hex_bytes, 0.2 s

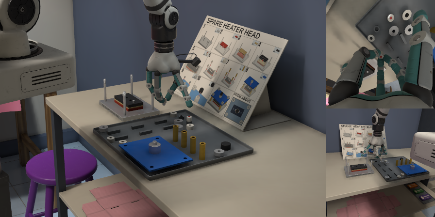R 7 567 1584, 1 100 0, -87 1 -49, 10, tips 0 -13 146, 98 -32 141, 8 11 147, -7 10 146, -96 -32 142. Base. Camera 645, 0 36 93, 100 -1 0

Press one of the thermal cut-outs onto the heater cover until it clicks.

66599075E800800800FFF800800800800800800800800800800800800800800800800800800
